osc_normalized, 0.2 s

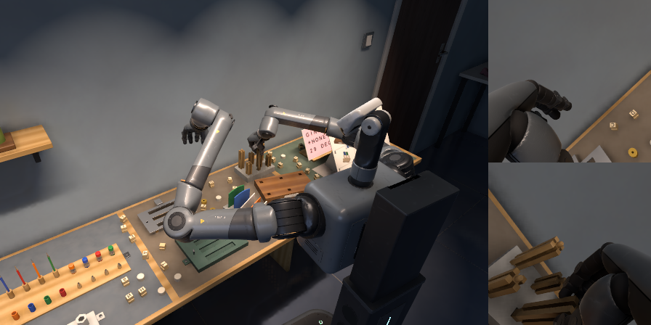R 698 -75 138, 6 -34 -94, 98 19 0, 16, tips 17 28 123, 25 61 125, 6 60 124, -13 40 62. L 565 269 334, 0 0 -100, -100 0 0, 96, tips 17 13 122, 29 -106 123, 6 -107 125, -18 -107 121. Base. Camera -445 654 1012, 71 -41 -57, -48 -88 2

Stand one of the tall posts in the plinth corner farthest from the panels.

[-0.036, -0.051, 0.122, 0.000, 0.000, 0.000, 0.98, -0.002, -0.036, 0.019, 0.000, 0.018, 0.012, 0.000, 0.019, 0.006, 0.000, 0.000, -0.016, 0.000, 0.000, 0.000, 0.000, 0.000, 0.000, -1.00, 0.000, 0.000, 0.000, 0.000, 0.000, 0.000, 0.000, 0.000, 0.000, 0.000, 0.000, 0.000, 0.000, 0.000, 0.000]
